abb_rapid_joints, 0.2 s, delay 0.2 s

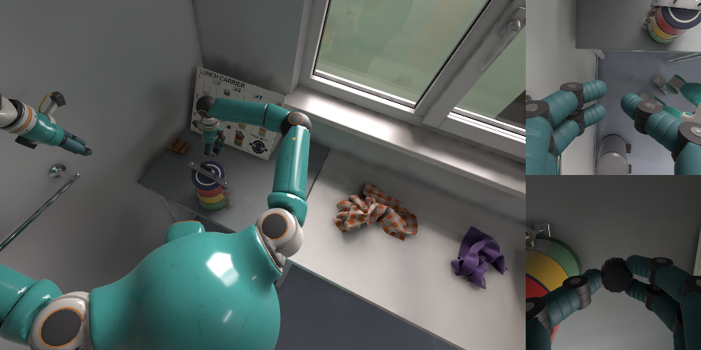R joints 91 59 -78 91 96 -85 102, 504 -204 150, 0 0 -100, 63 -77 0, 17, tips 0 -17 145, 12 19 146, -12 17 147. L joints 118 69 -55 101 119 -102 108, 385 138 473, 22 -23 -95, -78 -62 -3, 12, tips 0 15 145, 12 -14 147, -12 -14 147. Torso joints 483. Base. Camera -151 -88 997, 47 -24 -85, -41 -91 4
T_ROB_R: MoveAbsJ [91.4,59.0,-77.8,91.3,96.0,-84.6,102.0], vmax, fine, tool0;
T_ROB_R: g_MoveTo 17.2;
T_ROB_R: Set_thumb [0.0,-16.6,145.2];
T_ROB_R: Set_index [11.5,18.5,146.3];
T_ROB_R: Set_middle [-11.5,16.7,146.6];
T_ROB_L: MoveAbsJ [117.5,68.9,-55.0,101.4,118.7,-101.6,107.9], vmax, fine, tool0;
T_ROB_L: g_MoveTo 12.0;
T_ROB_L: Set_thumb [0.0,15.1,145.2];
T_ROB_L: Set_index [11.5,-14.0,146.6];
T_ROB_L: Set_middle [-11.5,-14.1,146.8];
Set_torso [483.2];
Set_base [0.0,0.0,0.0];

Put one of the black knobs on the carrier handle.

T_ROB_R: MoveAbsJ [98.7,56.5,-73.9,97.7,101.6,-91.4,113.8], vmax, fine, tool0;
T_ROB_R: g_MoveTo 2.7;
T_ROB_R: Set_thumb [0.0,-5.0,141.1];
T_ROB_R: Set_index [11.5,8.7,143.3];
T_ROB_R: Set_middle [-11.5,7.8,143.1];
T_ROB_L: g_MoveTo 11.8;
T_ROB_L: Set_thumb [0.0,14.6,145.3];
T_ROB_L: Set_index [11.5,-14.4,146.7];
T_ROB_L: Set_middle [-11.5,-13.8,147.0];
Set_base [0.1,0.1,0.0];
